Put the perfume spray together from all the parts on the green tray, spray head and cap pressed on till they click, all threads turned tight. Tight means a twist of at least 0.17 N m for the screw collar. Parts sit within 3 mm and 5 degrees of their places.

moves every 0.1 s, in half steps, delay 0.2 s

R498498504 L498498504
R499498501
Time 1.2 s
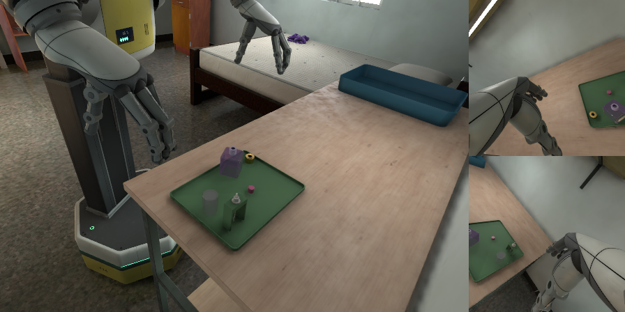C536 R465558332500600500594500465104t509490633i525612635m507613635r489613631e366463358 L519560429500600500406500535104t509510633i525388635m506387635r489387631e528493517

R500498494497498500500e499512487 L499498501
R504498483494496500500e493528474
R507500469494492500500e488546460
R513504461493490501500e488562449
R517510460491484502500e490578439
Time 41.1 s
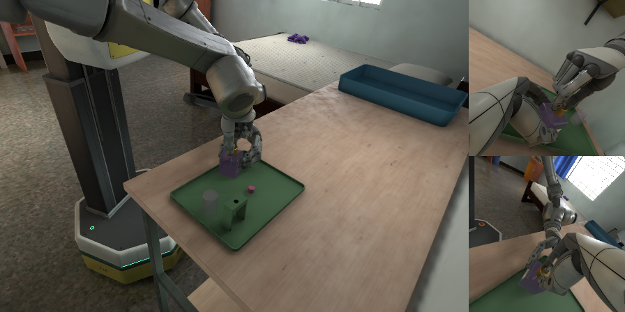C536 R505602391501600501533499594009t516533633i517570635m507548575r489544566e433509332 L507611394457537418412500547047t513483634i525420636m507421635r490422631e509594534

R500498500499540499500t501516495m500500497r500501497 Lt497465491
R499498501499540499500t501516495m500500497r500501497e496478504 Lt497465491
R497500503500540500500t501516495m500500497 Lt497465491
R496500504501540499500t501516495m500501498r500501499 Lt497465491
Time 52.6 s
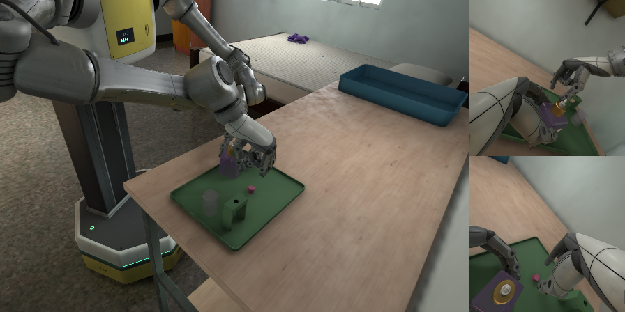C536 R518607374499600500597501476020t514526634i516576636m507547580r489544571e425529328 L507611394457538418411500546047t513483634i525420635m507420635r489422631e508595534

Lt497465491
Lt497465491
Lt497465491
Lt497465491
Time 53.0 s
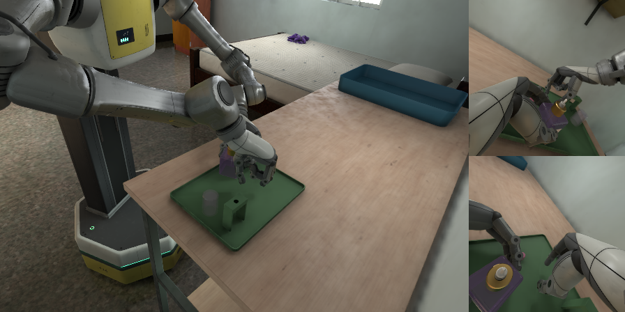C536 R519613373499600500599501490020t514526634i516576636m507547580r489544571e424531328 L507611394457538418411500546047t513483634i525420635m507420635r489422631e508595534

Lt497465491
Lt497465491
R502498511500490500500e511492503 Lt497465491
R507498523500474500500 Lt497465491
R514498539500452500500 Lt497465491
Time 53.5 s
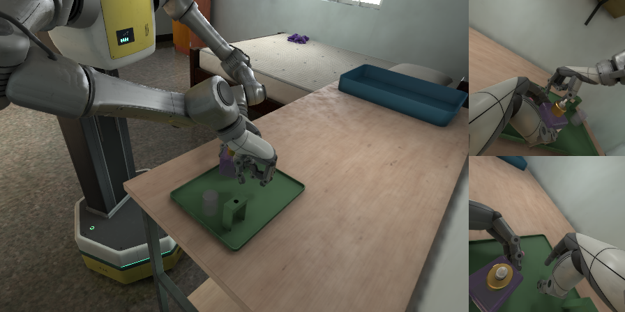C536 R519613373499600500599501490020t514526634i516576636m507547580r489544571e424532328 L507611394457538418411500546047t513483634i525420635m507420635r489422631e508595534

R516500550501436499500 Lt496465491
R520498555501428499500 Lt496465491
R519498550501426499500e572430531 Lt496465491r501506498
R517496542501438499500 Lt496465491
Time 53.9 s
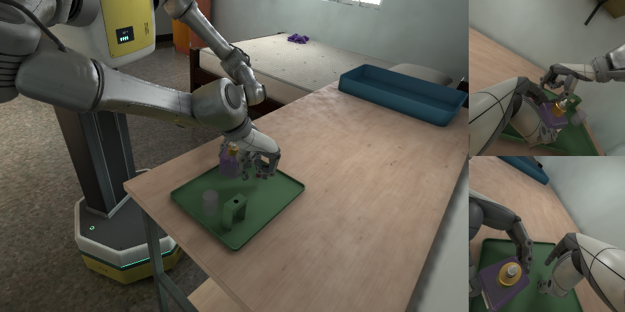C536 R521613380499600500598501520020t514526634i516576636m507547580r489543571e428528329 L507611394457538418411500546047t513483634i525420635m507420635r489422631e508594534

R512494527501456499500 Lt496465491
R504496516500474500500 Lt496465491r500505499
Lt496465491
Lt496465491
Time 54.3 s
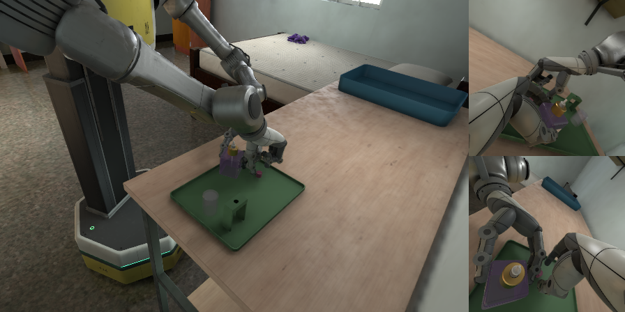C536 R525613388500600501580500560020t514526634i516576636m507547580r489543571e441514335 L507611394457537418411500546047t513483634i525420635m507420635r490422631e508594534

R497498503 Lt496465491
Lt496465491
Lt496465491
Ri500499500 Lt496465491
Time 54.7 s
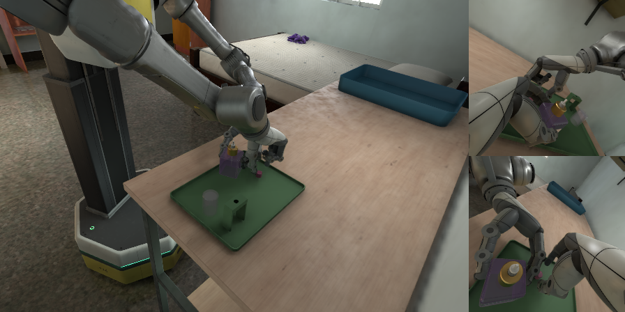C536 R525613388500600500577500564020t514526634i516576636m507547580r489543571e444510337 L507611394457538418411500546047t513483634i525420635m507420635r490422631e508594534

R498506504t501503501i500495500 Lt497465491
R497516506499500499500t501504501 Lt497465491
R497520506t501504500i500494500 Lt497465491
R498518504t501506500i500494500 Lt497465491
R498514504t501505500i500494500 Lt497465491
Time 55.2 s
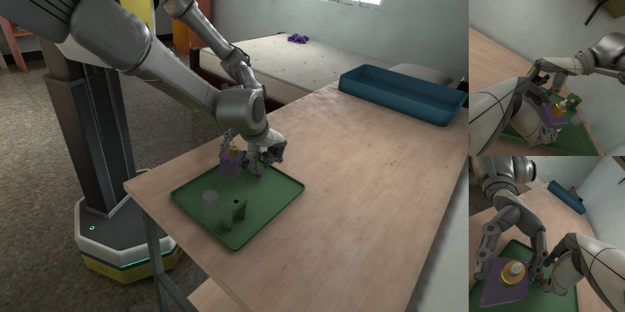C536 R525615389500600500577500564015t515529635i517572636m507547580r489543571e444513337 L507611394457538418411500546047t513483634i525420635m507420635r490422631e508594534

R500508503t501504500i501494500 Lt497465491
R499504501t501505500i501494500 Lt497465491
Rt501505500i501494500 Lt497465491
Rt500501499i500497499 Lt497465491
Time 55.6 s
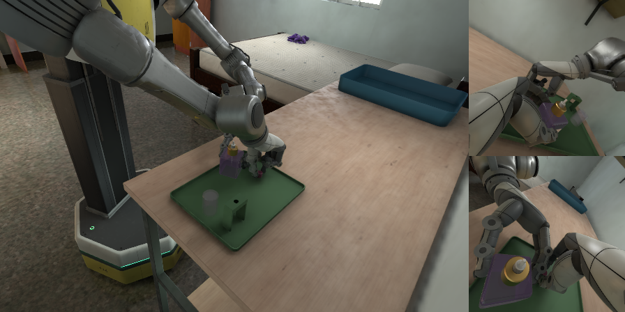C536 R525618389500600500577500564007t516534634i517565636m507547580r489543571e444516336 L507611394457538418411500546047t513483634i525420635m507420635r490422631e508594534

Rt500506498i501492497m500500499r500500499 Lt497465491
Rt501512496i502487495m500500496r500500497 Lt497465491
Rt501515495i502486495 Lt497465491
R498490504t501515495i502487495m500500497r500500497 Lt497465491
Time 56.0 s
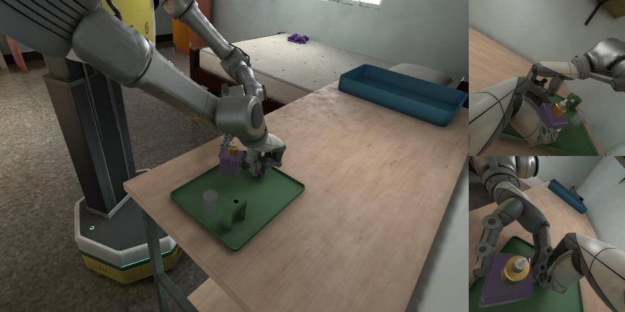C536 R525618389500600500577500564004t516534634i517562635m507548579r489544570e444517336 L507611394457538418411500546047t513483634i525420635m507420635r490422631e508594534

R500480503t501515495m500500497r500500497 Lt497465491
R504458502t501514496i502486495m500500497r500500497 Lt497465491
R507434502t501514496m500500497r500500497 Lt497465491
R504424502t501514496m500500497r500501497 Lt497465491
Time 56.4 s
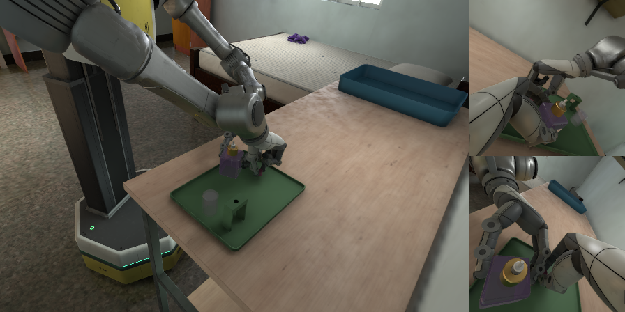C536 R525616389500600500577500564003t516536634i517562635m507548575r489544566e444515336 L507611394457538418411500546047t513483634i525420635m507420635r490422631e508594534

R497424506500496500500t501514496m500500497r500501497e499426520 Lt497465491
R483424508500494500500t501515496m500500497r500501497e485436514 Lt497465491
R468422510499492501500t501515496m500500497r500501498 Lt497465491
R450432511499492501500t501515496m500500497 Lt497465491
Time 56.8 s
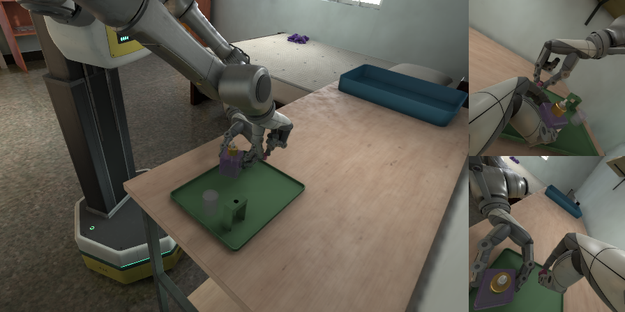C536 R526601388501600500576499565003t516535634i517562635m507548571r489545562e443501339 L507611394457537418411500546047t513483634i525420635m507420635r490422631e508594534

R433450515499492501500t501514495m500501498r500502499 Lt497465491
R426472517499492501500t501514495 Lt497465491
R429490514500492500500t501514495 Lt497465491
R447508510501492501500t501514496e478500491 Lt497465491
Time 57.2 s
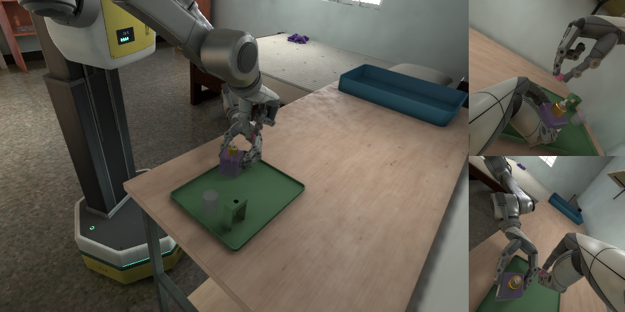C536 R517589390501600500573500568003t516536634i517562635m507548568r489546561e433491338 L507611394457537418411500546047t513483634i525420635m507420635r490422631e508595534

R470520509501492501500t501514496 Lt497465491
R486516508t501514496 Lt497465491
R494508505t501514496 Lt497465491
Rt501514496 Lt497465491
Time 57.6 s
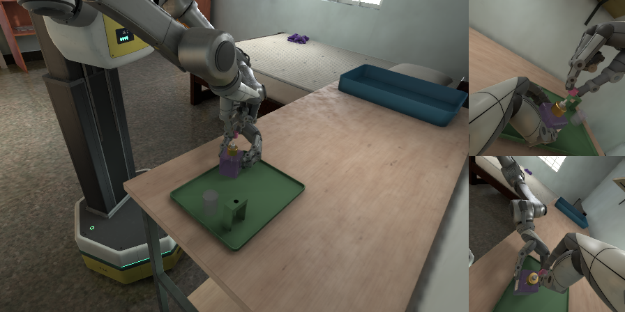C536 R506589391501600500569499572004t516535634i517562635m507549568r489547560e426491335 L507611394457538418411500546047t513483634i525420635m507420635r490422631e508594534

Rt501514496 Lt497465491
R498498504t501514496 Lt497465491
Rt501515496 Lt497465491
Rt501515496 Lt497465491
R498502504t501514496 Lt497465491
R500506506501500499500t501514495 Lt497465491
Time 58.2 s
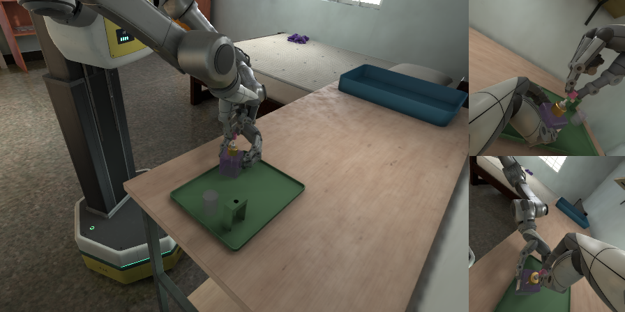C536 R506591392500600500569500573004t516535634i517562635m507549568r489547560e426492335 L507611394457538418411500546047t513483634i525420635m507420635r490422631e508594534

R500510506t500514495 Lt497465491
R500512506t500514495 Lt497465491
R498512504t500514496 Lt497465491
R497512503t500514496 Lt497465491
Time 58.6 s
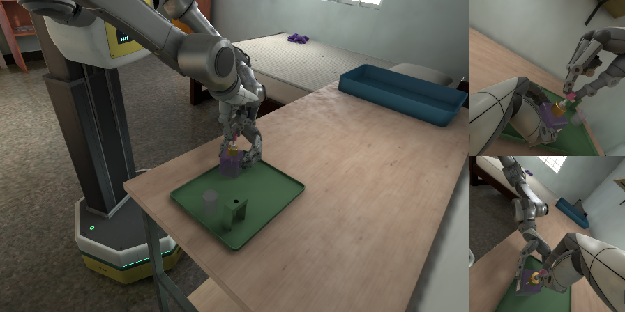C536 R506592392501600501569499573004t516536634i517562635m507549568r489547560e427493334 L507611394457538418411500546047t513483634i525420635m507420635r490422631e508594534

R497510503t500514496 Lt497465491
R498508504t500515496 Lt497465491
R498504504t500515496 Lt497465491m500511497
Rt500514496 Lt497465491
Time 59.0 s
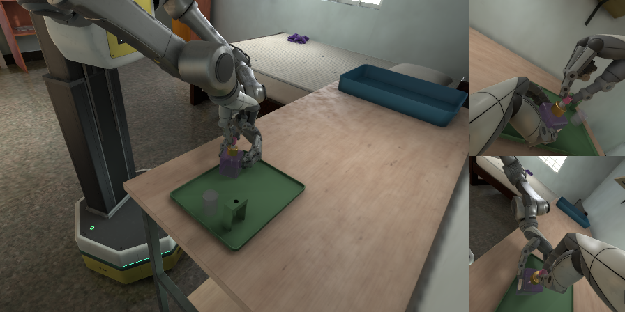C536 R506595392501600501569499573004t516535634i517562635m507549568r489547560e427495334 L507611394457538418411500546047t513483634i525420635m507420635r490422631e508594534

Rt500514495 Lt497465491
Rt500514495 Lt497465491
Rt500513496i502488496 Lt497465491
R499502501500496500500t500506499i501494498 Lt497465491
R497500503500492500500t500500501i500501500 Lt497465491
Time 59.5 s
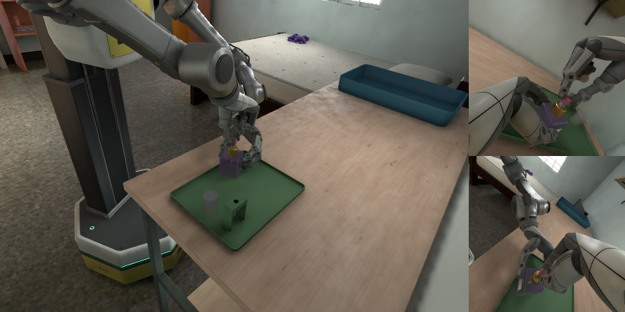C536 R506595392501600501569499573004t516535634i517562635m507549568r489547560e428496334 L507611394457538418411500546047t513483634i525420635m507421635r490422631e508594534

R498500504500490500500t500499500e511494506 Lt497465491
R500500503500490500500i500501500e507502502 Lt497465491
R499498501500490500500t500499500i500501500 Lt497465491
R497496503499488501500t500499500i500502500 Lt497465491
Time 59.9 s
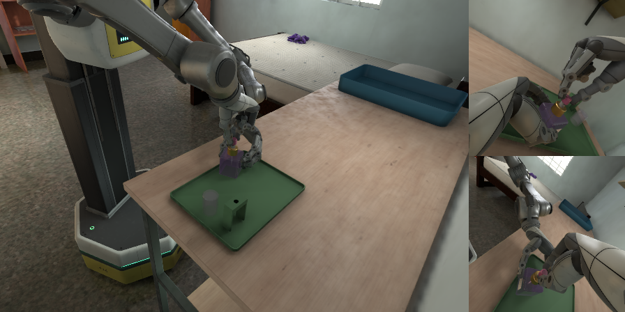C536 R506595392501600501565498576006t516533635i517563636m507549568r489547560e429494335 L507611394457537418411500546047t513483634i525420635m507421635r490422631e508595534

R497492506t499495500i499507500m500499502r500499502 Lt497465491
R498486504500496500500i499508500m500501504r500498505 Lt497465491
R500482506497500500500t499497500i499506500m500500505r500499506 Lt497465491
R502482509494500503500t500500499m500497506r500499506 Lt497465491
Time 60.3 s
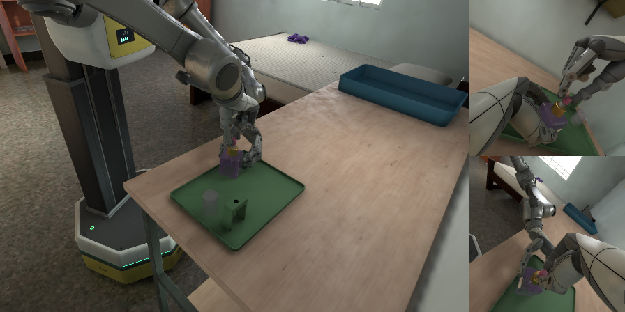C536 R506595392501600501560499580011t515530634i517567636m507548569r489546561e429495335 L507611394457538418411500546047t513483634i525420635m507421635r490422631e508595534

R511486517490500507500t500501500m499498507r500499505 Lt497465491
R519492526488500508500m499500504r500498504 Lt497465491
R520498528488500508500m499501504r500499503e551482529 Lt497465491
R513502520493500507500e540488523 Lt497465491
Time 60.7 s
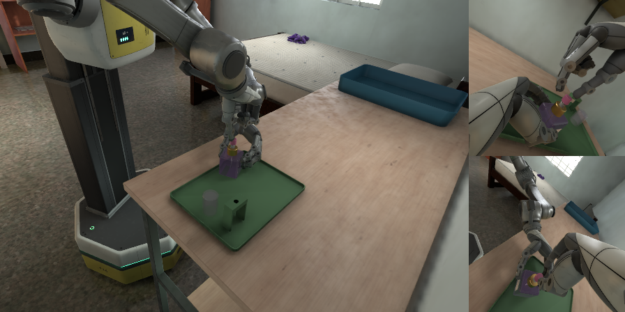C536 R507592394498600496559504580014t515529634i516572636m507546577r489544569e431492336 L507611394457538418411500546047t513483634i525420635m507421635r490422631e508595534

Rm500500502 Lt497465491
R498500504m500500501 Lt497465491
R499498501499500499500 Lt497465491
Lt497465491
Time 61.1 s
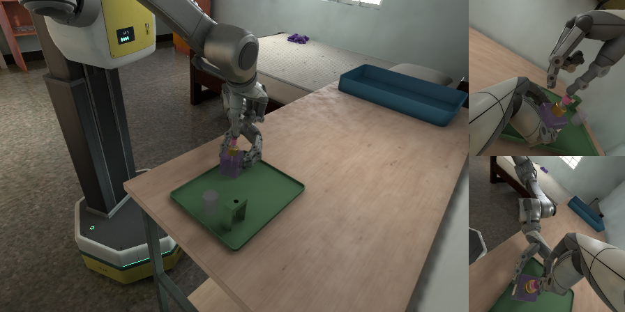C536 R510592397494600492559510580014t515530634i516572636m507547579r489544571e438489341 L507611394457537418411500546047t513483634i525420635m507421635r490422631e508595534

Lt497465491
Lt497465491
R497502503 Lt497465491
R497506503 Lt497465491
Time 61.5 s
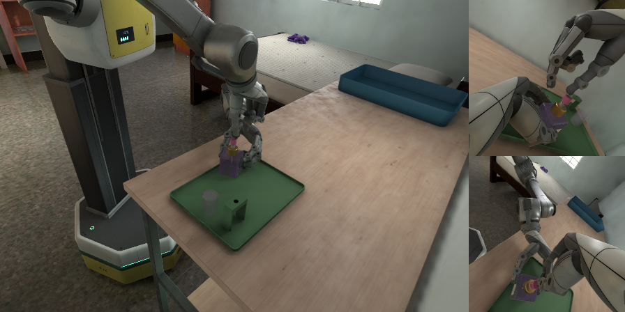C536 R510592397494599492559510580014t515530634i516572636m507547580r489544571e439489341 L507611394457537418411500546047t513483634i525420635m507421635r490422631e508595534

R497510503501500501500 Lt497465491
R497512503 Lt497465491
R496514501 Lt497465491
Lt497465491
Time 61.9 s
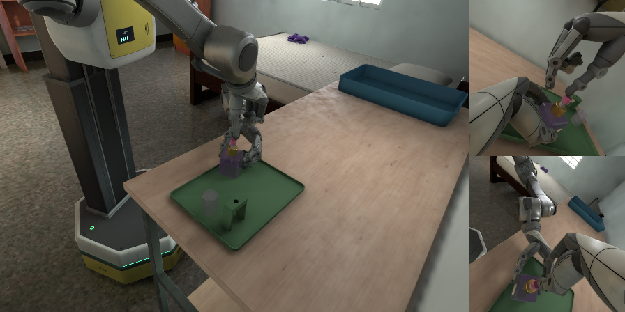C536 R510593397494600492559510580014t515529634i516572636m507547580r489544571e439490341 L507611394457538418411500546047t513483634i525420635m507421635r490422631e508595534

Lt497465491
Rt500501500 Lt498465491
Rt500501500i500501500 Lt498465491
R496508501t499496500i500504500 Lt498465491
R497504500t499492500i500507500 Lt498465491
R497496500t498487500i500510500 Lt498465491
